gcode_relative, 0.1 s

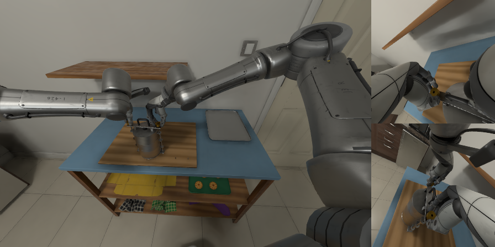R 594 -7 211, -1 0 -100, 65 76 0, 19, tips 16 34 134, 26 68 136, 7 69 135, -10 44 70. L 640 121 211, 0 0 -100, -90 -43 0, 19, tips 16 -34 134, 25 -69 135, 7 -69 135, -11 -44 70. Base. Head -14 38. Camera 140 -21 552, 76 -19 -62, -24 -97 0

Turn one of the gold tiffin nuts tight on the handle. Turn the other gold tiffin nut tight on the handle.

T1 G91 G1 X0.0 Y0.0 Z0.0 A-0.1 B-0.2 C-2.4 S3.7
T1 M100 (thumb) 0.2 1.1 0.0
T1 M100 (middle) 0.8 -1.3 -0.5
T1 M100 (ring) 0.0 0.0 -1.4
T2 G91 G1 X0.5 Y0.2 Z0.4 A0.0 B0.0 C-4.2 S3.6
T2 M100 (ring) 0.0 0.0 -1.5
